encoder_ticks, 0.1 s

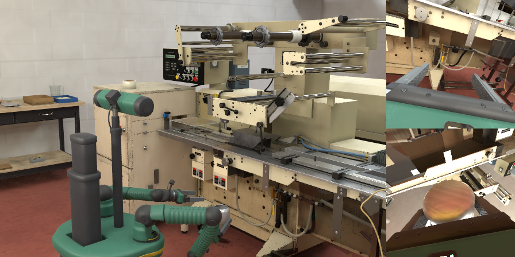R joints 47 83 25 121 -62 -115 -37, 526 -245 658, 84 7 54, -9 100 0, 96. L joints 52 107 87 132 0 -64 75, 608 39 685, 94 -29 -16, -29 -96 0, 110. Torso joints 282. Base. Camera -1129 -1865 1622, 65 73 -20, 75 -67 0
2585,2993,2336,3423,1337,737,1623,96,2645,3268,3035,3553,2045,1316,2902,110,282,0,0,2048

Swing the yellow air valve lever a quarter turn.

2587,2983,2339,3433,1341,738,1622,87,2644,3262,3046,3555,2059,1314,2898,110,255,0,0,2048
